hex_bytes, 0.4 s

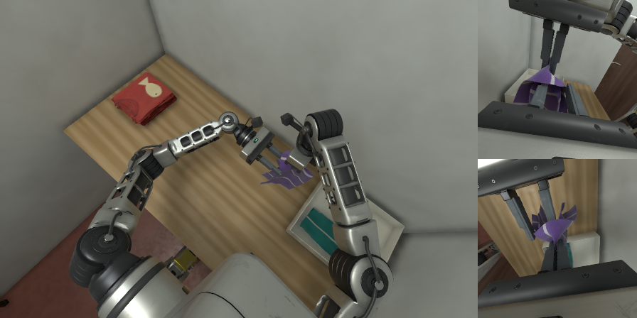R 212 583 205, 5 100 -5, 64 0 77, 3. L 175 607 205, 77 7 -63, -64 0 -77, 34. Base. Camera 1653, 7 94 35, 100 -8 0

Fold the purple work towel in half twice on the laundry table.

800800800800800800F658017FD7FA800800800B1F800800800
